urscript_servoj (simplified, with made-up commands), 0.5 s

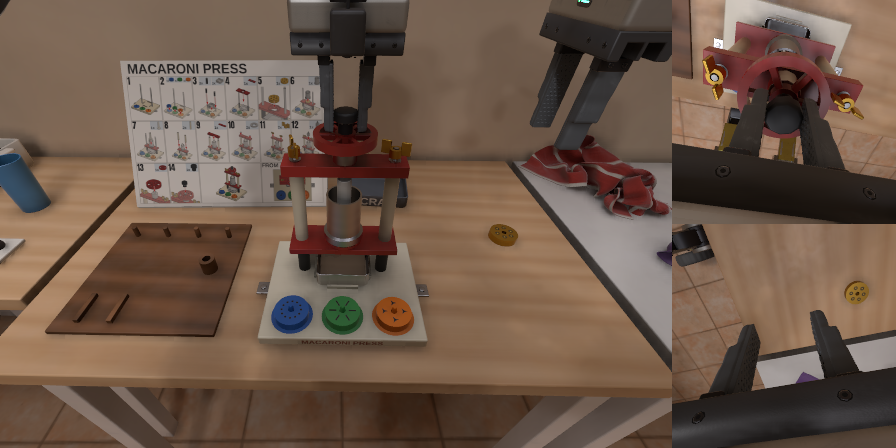R joints 141 39 -126 89 -53 92 -50, 444 -230 1071, 0 0 -100, 100 -2 0, 45. L joints 121 1 -105 56 123 -96 52, 494 -11 1058, 0 0 -100, -2 -100 0, 28. Torso joints 322. Base. Head 0 40. Camera 125 0 1205, 77 0 -64, 0 -100 0
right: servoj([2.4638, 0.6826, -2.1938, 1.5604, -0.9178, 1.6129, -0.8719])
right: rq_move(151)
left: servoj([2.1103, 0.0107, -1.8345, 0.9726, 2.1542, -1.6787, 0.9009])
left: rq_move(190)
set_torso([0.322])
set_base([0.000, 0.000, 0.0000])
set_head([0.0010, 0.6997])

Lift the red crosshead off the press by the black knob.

right: servoj([2.4656, 0.6840, -2.1935, 1.5635, -0.9186, 1.6120, -0.8744])
left: servoj([2.1183, 0.0030, -1.8251, 0.9480, 2.1554, -1.7004, 0.8919])
left: rq_move(213)
set_base([0.000, 0.000, 0.0001])
set_head([0.0028, 0.6988])
